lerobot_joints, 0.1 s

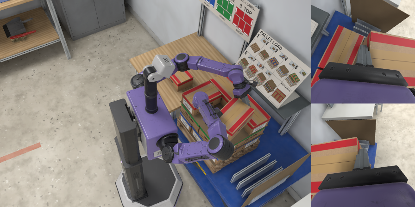R joints 147 35 65 133 40 150 82, 370 -222 387, 36 -70 -62, -90 -44 -4, 0. L joints 102 8 100 67 82 80 -31, 579 -128 386, 19 -59 -79, -93 -36 5, 0. Torso joints 682. Base. Camera -242 -836 1705, 21 56 -80, 93 -37 -2
{"right_j1.pos": 147.3, "right_j2.pos": 35.3, "right_j3.pos": 65.0, "right_j4.pos": 133.3, "right_j5.pos": 39.7, "right_j6.pos": 150.0, "right_j7.pos": 81.9, "right_grip.pos": 0, "left_j1.pos": 101.6, "left_j2.pos": 8.4, "left_j3.pos": 99.9, "left_j4.pos": 66.7, "left_j5.pos": 81.6, "left_j6.pos": 80.0, "left_j7.pos": -31.1, "left_grip.pos": 0, "t1.pos": 681.9, "forward.pos": 0.0, "left.pos": 0.0, "turn_left.pos": 0.0}

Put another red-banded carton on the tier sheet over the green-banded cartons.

{"right_j1.pos": 148.3, "right_j2.pos": 26.9, "right_j3.pos": 63.9, "right_j4.pos": 128.2, "right_j5.pos": 48.4, "right_j6.pos": 152.5, "right_j7.pos": 91.3, "right_grip.pos": 0, "left_j1.pos": 101.0, "left_j2.pos": 2.9, "left_j3.pos": 100.9, "left_j4.pos": 59.4, "left_j5.pos": 86.2, "left_j6.pos": 83.9, "left_j7.pos": -46.0, "left_grip.pos": 1, "t1.pos": 682.5, "forward.pos": 0.0, "left.pos": 0.0, "turn_left.pos": 0.0}
